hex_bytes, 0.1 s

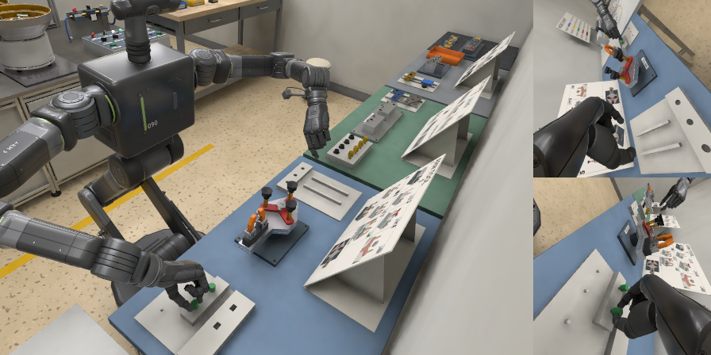R -109 716 426, 34 89 -29, 66 -1 76, 3, tips 15 33 124, 16 59 125, 6 44 73, -10 40 64, -21 39 58. L 209 608 903, 39 91 -15, 36 0 93, 29, tips 15 -16 125, 15 -77 125, 7 -43 74, -10 -40 66, -22 -39 59. Base. Camera 1613, 5 63 78, 100 -7 0

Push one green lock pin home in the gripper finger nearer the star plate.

800800800800800800FFF8008107FB8008008008018027EB8017FF7EB8068017F0800800800800800800B0F800800800800800800800800800800800800800800800800800800
